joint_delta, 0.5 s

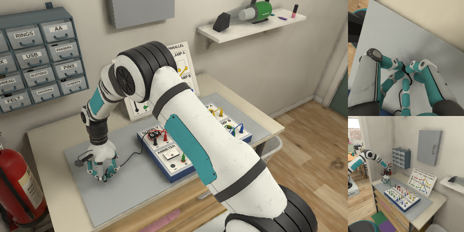R joints -13 56 83 10 52 30, 601 157 37, -22 10 -97, 88 -40 -24, 36, tips 0 -26 132, 10 -1 139, 15 21 132, -15 21 132, -12 -2 141. Torso joints 728. Base. Camera -35 255 811, 66 -41 -63, -52 -85 1

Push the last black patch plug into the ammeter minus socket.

R508493477513560490499t500500500i490502493m499499503r501499503l509501495 B500500500
